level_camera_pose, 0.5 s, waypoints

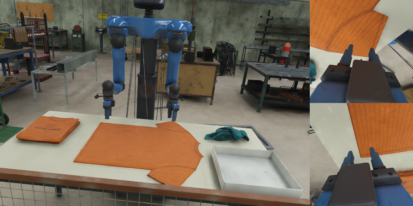R -290 669 1498, 0 100 0, -7 0 -100, 51. L 165 669 1524, 0 100 0, -47 0 89, 50. Base. Camera 736, 2 35 94, 100 -6 0
R428667624500600500493500400051 L541667631500600500453500589050 B500500500

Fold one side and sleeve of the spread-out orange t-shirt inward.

R428668624 L541668631
